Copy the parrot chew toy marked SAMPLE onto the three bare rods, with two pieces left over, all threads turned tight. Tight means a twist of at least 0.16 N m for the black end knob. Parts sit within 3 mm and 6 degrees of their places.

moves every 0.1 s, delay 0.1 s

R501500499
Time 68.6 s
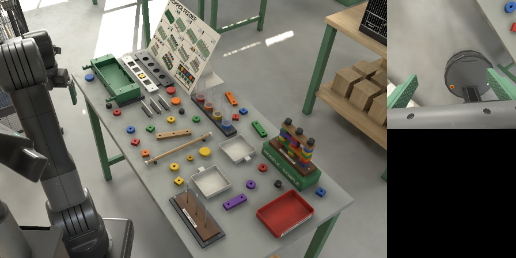C546 R385722502500600500600500496110e407624421

R505502500
R511507501499501500460
R521515503497503500460
R532522505495505500460
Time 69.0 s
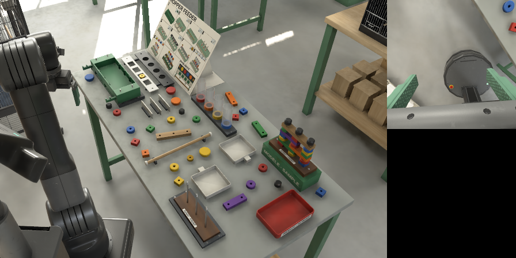C546 R390725503500600498600500494110e407624423

R538526506494506501500
R540528506494506501460
R540528506494505500461
R540528506494505500500
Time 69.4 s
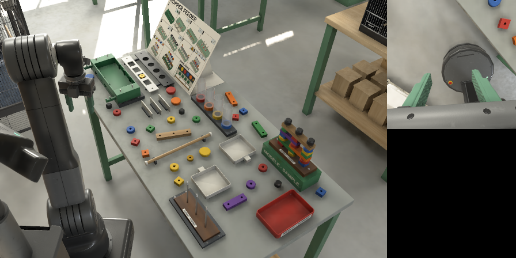C546 R407738505498599488599500485043e410628435

R540528506494506501500
R540528506495506501500
R540527507495506501500
R539527506494505501500
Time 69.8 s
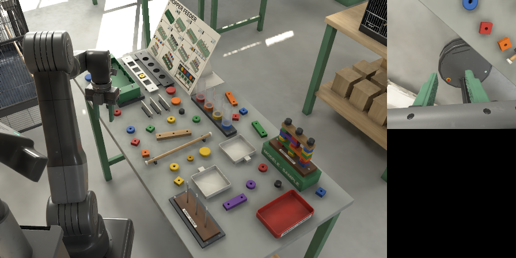C546 R422749508495598481597501477043e414633446

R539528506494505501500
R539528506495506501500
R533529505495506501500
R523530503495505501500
